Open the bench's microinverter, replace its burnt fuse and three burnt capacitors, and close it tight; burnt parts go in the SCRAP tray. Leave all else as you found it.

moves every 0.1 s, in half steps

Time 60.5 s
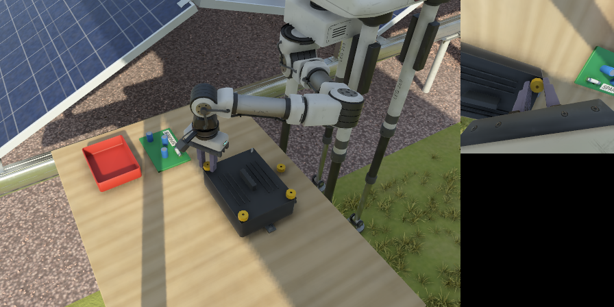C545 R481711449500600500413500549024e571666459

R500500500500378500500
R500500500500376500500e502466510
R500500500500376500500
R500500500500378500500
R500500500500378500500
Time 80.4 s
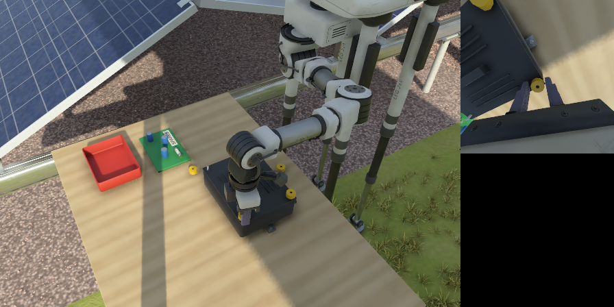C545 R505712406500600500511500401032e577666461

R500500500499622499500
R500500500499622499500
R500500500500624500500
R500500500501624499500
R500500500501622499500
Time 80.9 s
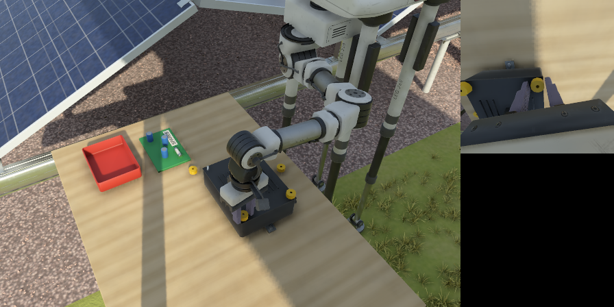C545 R505712406500600500415500447032e577668460

R499500501500622500500
R500500500500622500500
R500500500500622500500
R499500499500614500483
R500500500500572500500
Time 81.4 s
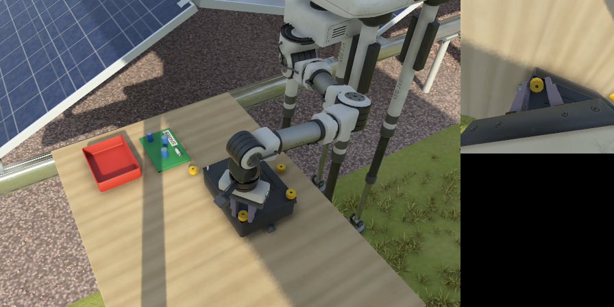C545 R504712406500600500414500551032e576671460

R500500500499528499500
hold
R500500500500500500500
hold
hold
hold
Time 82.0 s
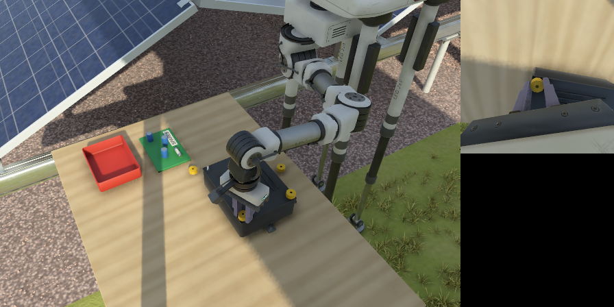C545 R505712406500600500421500561024e577671460

R499500501500450500500
R499500501500400500500
R500500500500380500500
R500500500500378500500
R500500500500378500500
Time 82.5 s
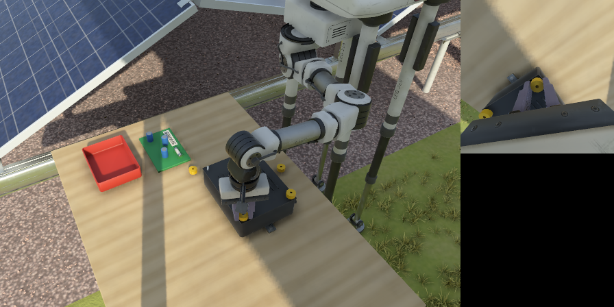C545 R505712406500600500403500476024e576669460

R500500500500378500500
R500500500499376501500e500496500
R500500500499376501500
R500500500499378501500
R500500500499378501500
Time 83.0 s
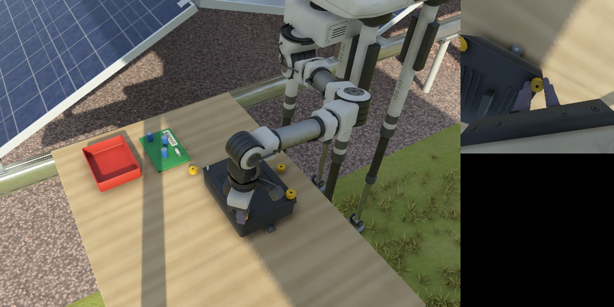C545 R504712406500600500479500402024e576667460

R500500500499376501500
R501500501499376501500
R501500501497378500500
R501500501499378499500
R500500503500376500500
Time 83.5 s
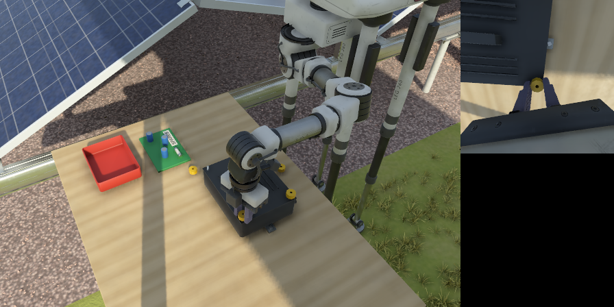C545 R505712406500600500579500439024e576664461

R500500503499376499500
R500500503499378499500
R500500503500378500500e499488501
R500500503500378500500
R500502503500378500500
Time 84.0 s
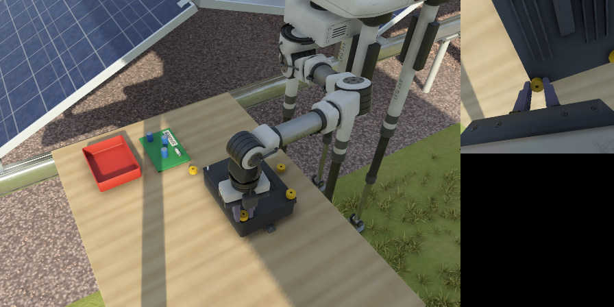C545 R505711406500600500589500545024e576660462

R500502503500378500500
R500502503500376500500
R500502503500376500500
R499502501500386500510
R499502501500428500508
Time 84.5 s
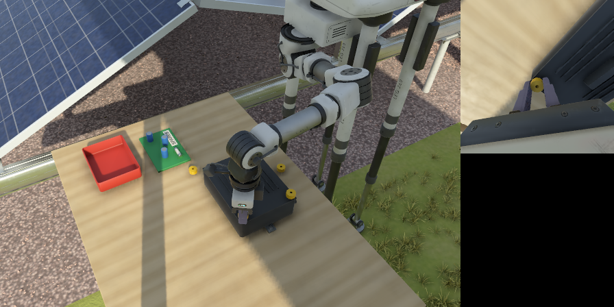C545 R505711406500600500505500600026e575655464

R499502501500472500500
R500500500
hold
hold
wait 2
R500500500500550500500
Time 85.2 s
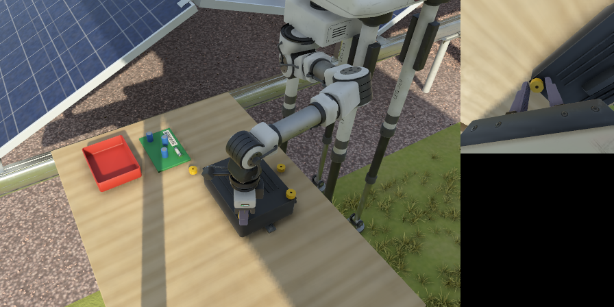C545 R505712406500600500499500600032e575654464

R500500500500600500500
R500500500500622500500
R500500500500622500500
R500500500500622500500
R500500500500622500500
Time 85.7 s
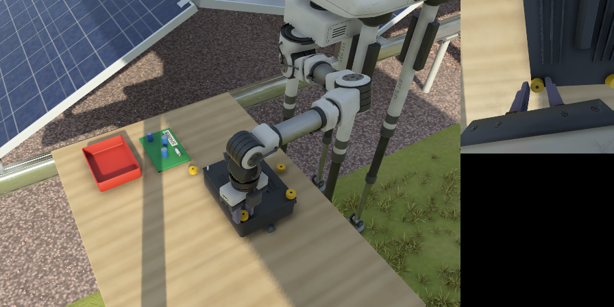C545 R504711406500600500585500553032e576659462

R500500500500622500500
R500500500500622500500
R500500500499624499500
R500500500500624500500
R500500500500622500500
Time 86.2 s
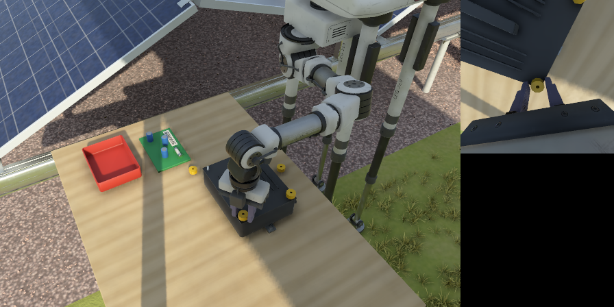C545 R505711406500600500584500446032e577663461

R500500500500622500500
R500500500500622500500
R500500500500622500500
R500500500500624500500
R500502500500624500500
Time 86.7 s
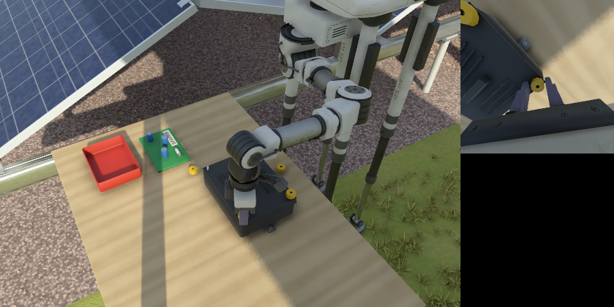C545 R505712406500600500489500401032e577666460

R500500500500622500500
R500500500499622499500
R500500500499622499500
R500500500501624499500
R500500500501624499500
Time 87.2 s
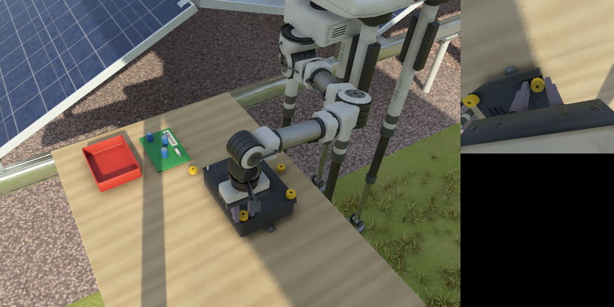C545 R505712406500600500406500467032e577669460

R499500499500622500500
R500500500500622500500
R500500500500614500483
R500500500500574500500
hold
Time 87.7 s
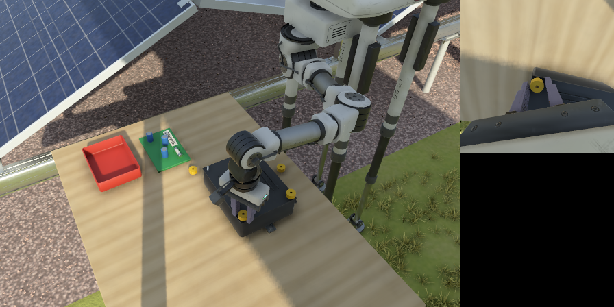C545 R505712406500600500420500560032e576671459

hold
hold
R499500501500500500500
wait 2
R500500500500450500500
R500500500500400500500
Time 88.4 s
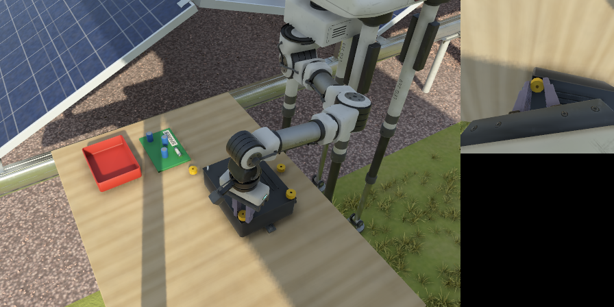C545 R505712406500600500414500550024e576670459

R500500500500378500500
R499500501500378500500e501498501
R499500501500378500500
R499500501500378500500
R500500500500378500500
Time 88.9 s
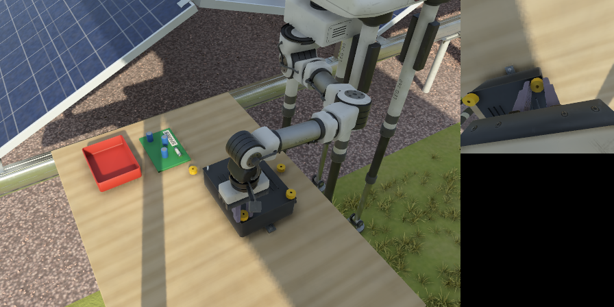C545 R505712406500600500416500445024e576669460

R500500500500376500500
R500500500500376500500
R499500501500378500500
R499500501500378500500
R499500501500376500500
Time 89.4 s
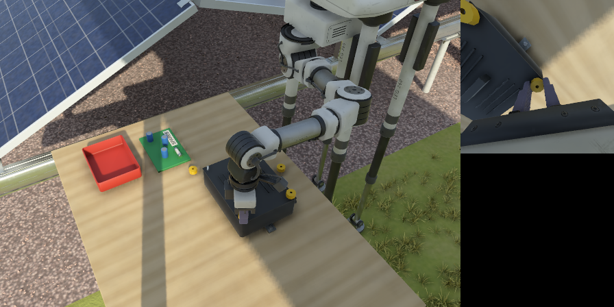C545 R505711406500600500502500400024e576666460

R500500500500376500500
R500500500500378500500
R500500503500378500500
R500500503500378500500e503494503
R500500503500378500500
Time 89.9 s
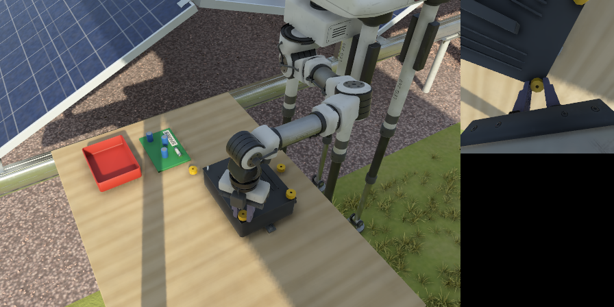C545 R505711406500600500595500469024e576663461

R499500501500376500500
R499500501500376500500
R500500503500378500500
R500500503500378500500
R500500503500378500500
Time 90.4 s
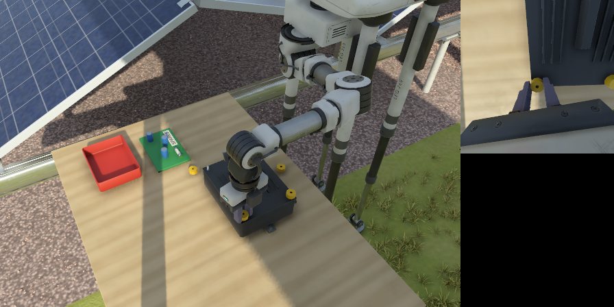C545 R505711406500600500570500572024e576658462

R500500503500378500500
R499500501500384500510
R499500501500426500508
R499500501500472500500
hold
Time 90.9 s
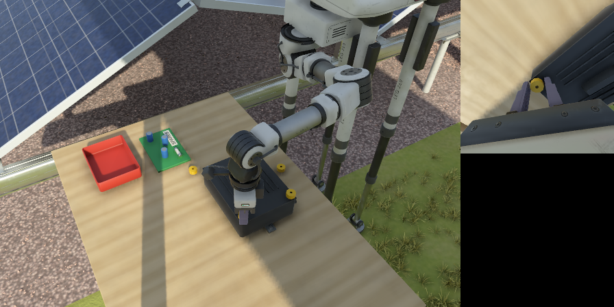C545 R504711406500600500500500600030e575655464

hold
hold
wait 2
R501502501500550500500
R501502501500600500500
R500500500500622500500
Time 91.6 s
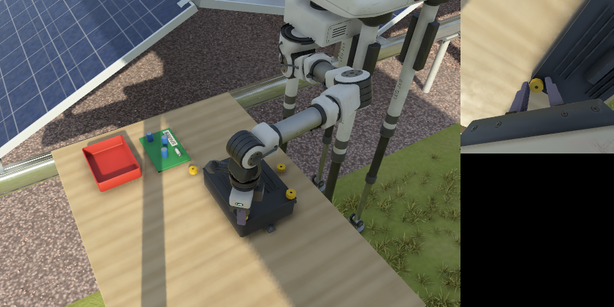C545 R505711406500600500534500594032e576656463

R501500499500622500500
R500500500500622500500
R500500500499622499500
R499500499500624500500
R500500500500624500500
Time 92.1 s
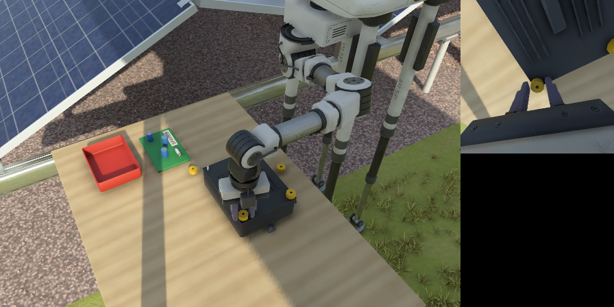C545 R505711406500600500599500511032e576661462

R500500500500622500500
R500500500500622500500
R500500500500622500500
R500500500500622500500
R500500500499622499500
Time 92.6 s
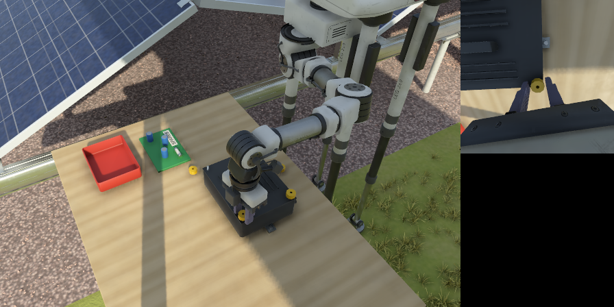C545 R505711406500600500553500415032e577665461

R500500500500624500500
R500500500500624500500
R500500500500622500500
R500500500500622500500
R500500500500622500500
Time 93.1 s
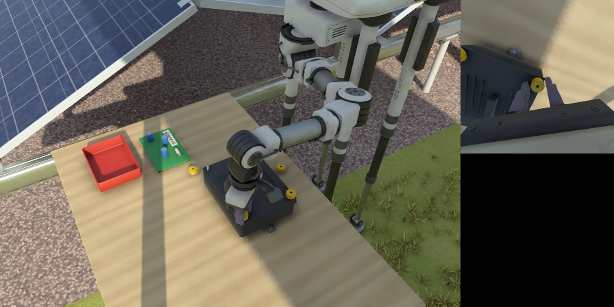C545 R505711406500600500457500410032e577668460

R500500500499624499500
R500500500499624499500
R500500500501622499500
R500500500501614499483
R500500500500574500500
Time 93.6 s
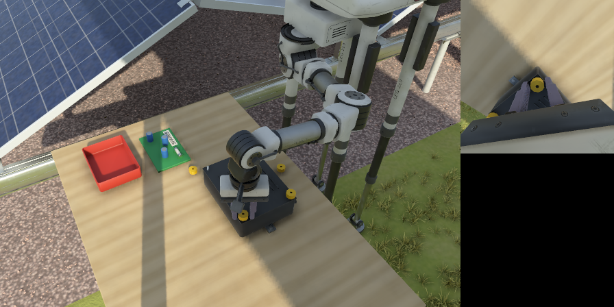C545 R505711406500600500400500509032e576670460

R500500500
hold
hold
hold
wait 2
R500500500500450500500
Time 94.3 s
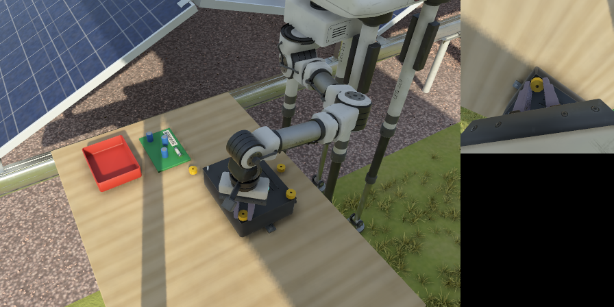C545 R505711406500600500402500521024e577670460

R500500500500400500500
R500500500500380500500
R500502500500378500500
R500502500500378500500e501498501
R500502500500378500500
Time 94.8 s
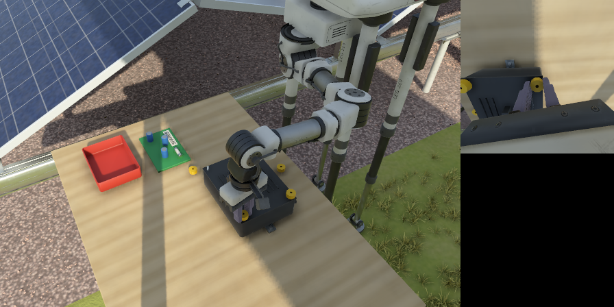C545 R504711406500600500431500428024e576668460

R500502500500376500500
R501502501500376500500
R501502501500378500500
R501502501500378500500
R501502501500376500500
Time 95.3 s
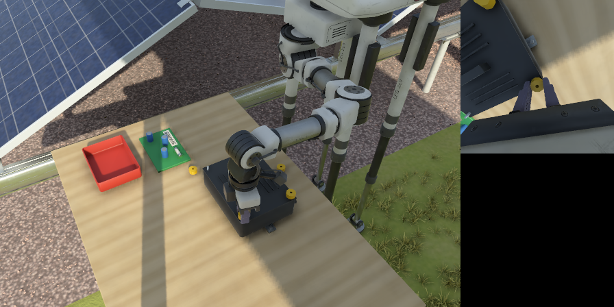C545 R504711406500600500535500406024e576665460

R501502501500376500500
R501502501500378500500
R501502501500378500500
R500502503500378500500
R500502503500378500500
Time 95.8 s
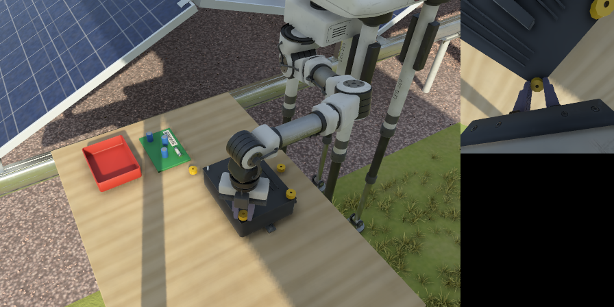C545 R505711406500600500600500490024e576662461

R500502503500378500500
R500502503500376500500e500490503
R500502503500376500500
R500502503500378500500
R500502503500378500500
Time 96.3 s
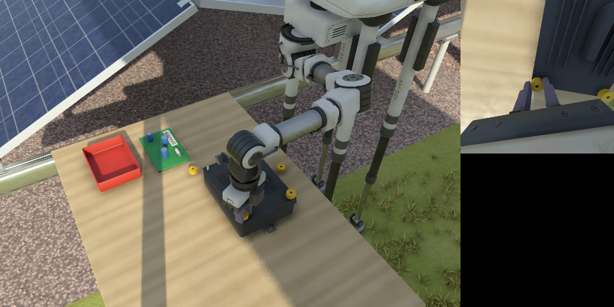C545 R505711406500600500561500579023e576658463

R500502503500386500510
R499502501500426500509
hold
R499502501500496500500
hold
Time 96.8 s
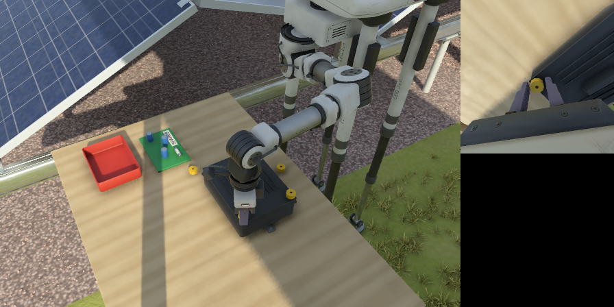C545 R505711406500600500499500600032e576655463

hold
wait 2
R500500500500550500500
R500500500500600500500
R500500500500620500500
R500500500500622500500
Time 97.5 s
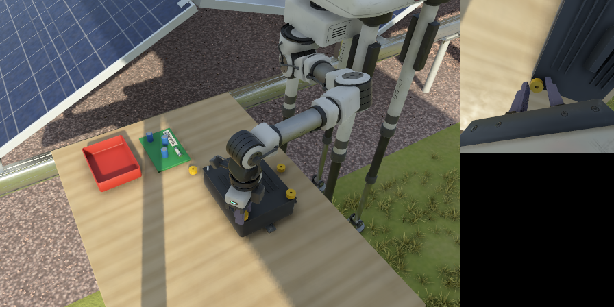C545 R505711406500600500544500590032e576658463

R500500500500624500500
R500502500500624500500
R500500500500622500500
R500500500500622500500
R499500499500622500500
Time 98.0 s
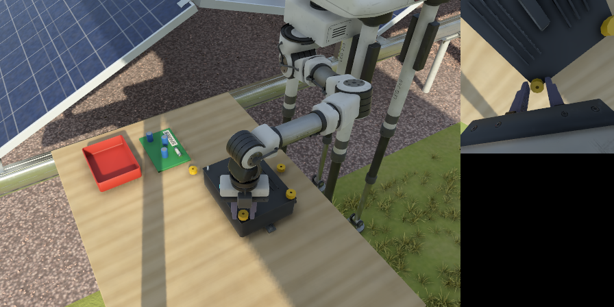C545 R505711406500600500599500489032e577662461

R500500500499622499500
R500500500500624500500
R500500500500624500500
R500500500500622500500
R500500500500622500500
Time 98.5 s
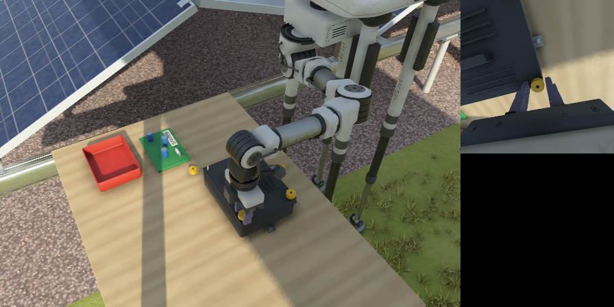C545 R505711406500600500533500406032e577665461

R500500500500622500500
R500500500500622500500
R500500500500624500500
R500500500500624500500
R500500500500622500500
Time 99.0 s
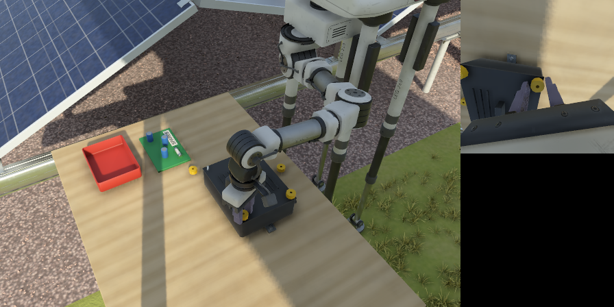C545 R505711406500600500429500429032e577668460

R500500500500622500500
R500500500499622499500
R500500500499614499482
R500500500500574500500
hold
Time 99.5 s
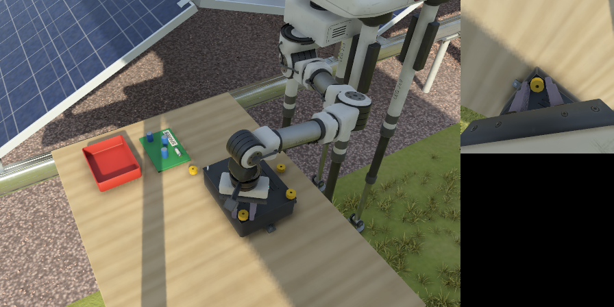C545 R505711406500600500402500519032e577670460

R500500500500504500500
hold
hold
hold
hold
R500500500500450500500
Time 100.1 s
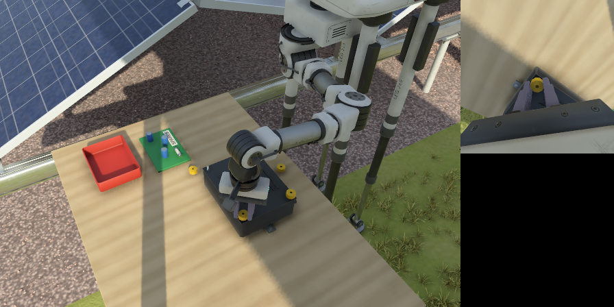C545 R505711406500600500402500517023e577670460

R500500500500402500500
R500500500500380500500
R500500500500378500500
R500500500500378500500
R500500500500378500500e501500501
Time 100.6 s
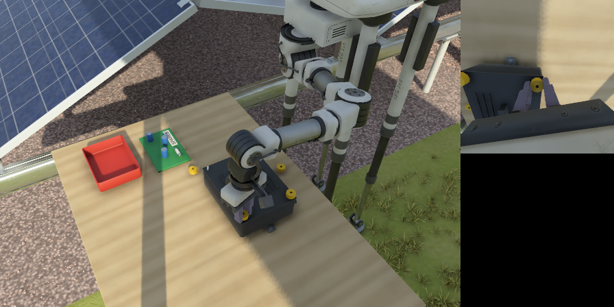C545 R504711406500600500439500421023e577668460

R500500500500376500500
R501500501500376500500
R501500501500378500500
R501500501500378500500
R501500501500378500500
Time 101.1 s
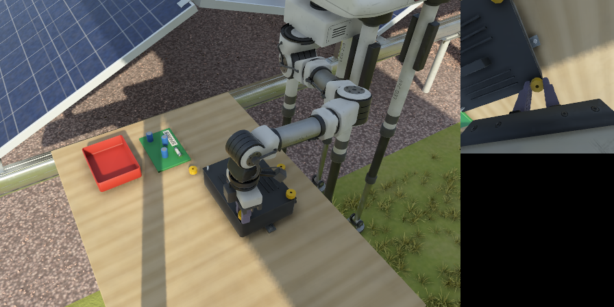C545 R504711406500600500545500410023e576666460

R501500501500378500500
R501500501500378500500
R500500503500376500500
R500500503500376500500
R500500503500378500500
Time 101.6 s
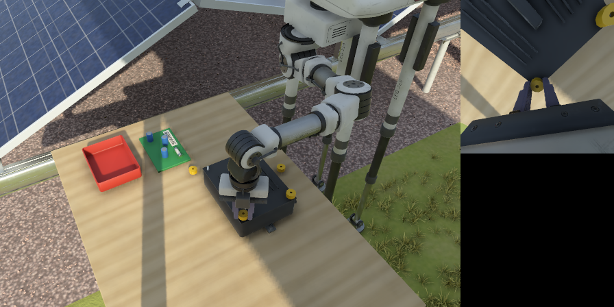C545 R505711406500600500600500501023e576662461

R500500503500378500500
R500500503500378500500
R500500503500378500500
R500498503500378500500
R500496503500378500500
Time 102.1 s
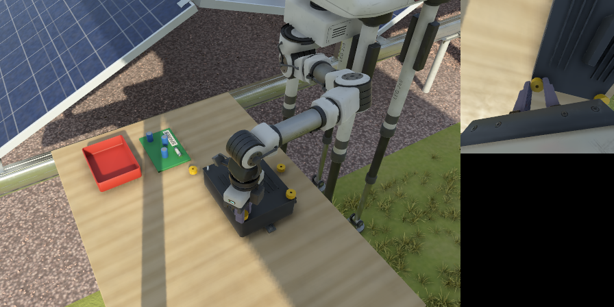C545 R505711406500600500543500590023e576657463

R499496501500386500500
R499496501500426500500
hold
hold
hold
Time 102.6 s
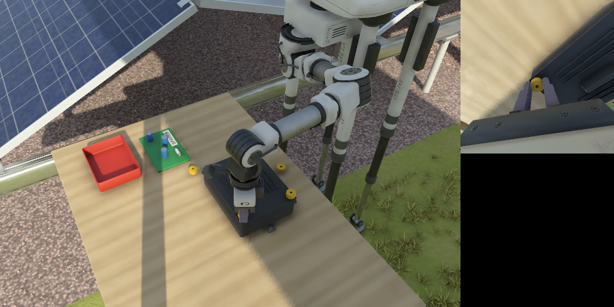C545 R505710406500600500501500600023e575654464

R500484500500502500500
R501470499500512500500
R507468487500544500500
R515476475500578500500
R524488460500600500500
